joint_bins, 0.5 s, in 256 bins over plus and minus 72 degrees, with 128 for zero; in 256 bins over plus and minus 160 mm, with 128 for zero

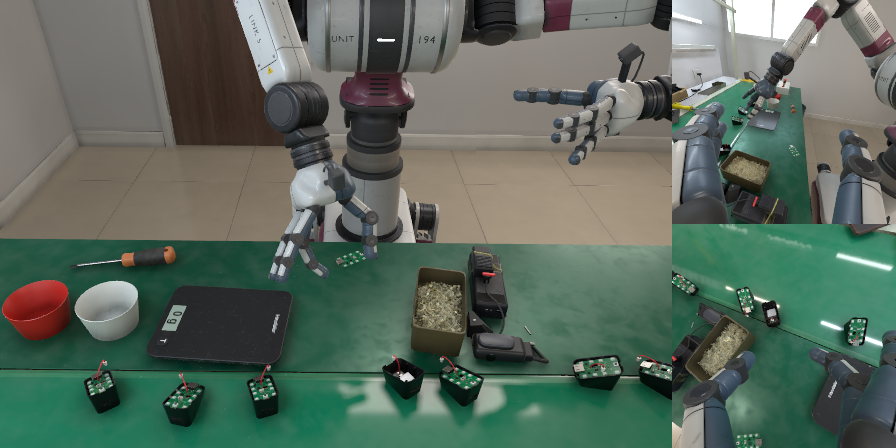R joints 141 5 19 102 -52 -2 120, 655 -82 177, 48 31 -82, 46 -89 -6, 62, tips 0 -43 145, 23 102 129, 0 37 147, -23 102 129. L joints 142 74 35 107 8 -57 -12, 494 225 341, 9 -99 -12, -99 -9 4, 126, tips 0 76 145, 23 -74 147, 0 -74 147, -23 -102 130. Torso joints 177. Camera 1249 -93 655, -82 0 -57, -1 100 1

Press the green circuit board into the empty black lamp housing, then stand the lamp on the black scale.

92 123 155 80 134 85 112 115 128 135 128 128 128 129 128 131 128 128 128 129 128 128 128 128 128 128 128 255 128 128 128 128 128 128 128 128 128 128 128 128 128
